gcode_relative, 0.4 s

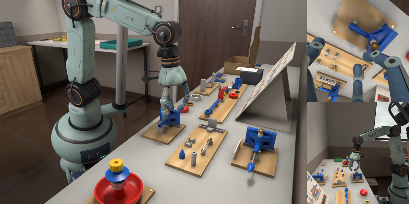R 405 195 881, 9 6 -99, -43 90 1, 58, tips 0 -75 147, 17 10 146, -15 8 146. Base. Camera 963 -249 1202, -78 50 -39, 55 84 -2

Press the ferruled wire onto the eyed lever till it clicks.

G91 G1 X81.1 Y6.9 Z-19.0 A4.3 B-9.7 C-0.3 S57.7
M100 (index) -1.0 -0.4 0.0
